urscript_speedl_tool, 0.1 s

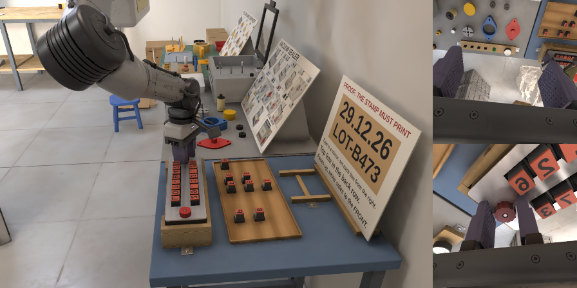R -86 464 800, 0 100 0, -44 0 -90, 29. L 135 88 1084, 0 100 0, 3 0 -100, 94. Base. Camera 546, 0 48 88, 100 0 0

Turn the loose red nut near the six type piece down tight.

speedl(in_tool([0.000, 0.000, 0.000, 0.00, 0.00, 0.00]), a=5) # right
rq_move(255) # right
speedl(in_tool([0.000, 0.000, 0.000, 0.00, 0.00, 0.00]), a=5) # left
rq_move(0) # left
set_base([0.000, 0.000, 0.00])
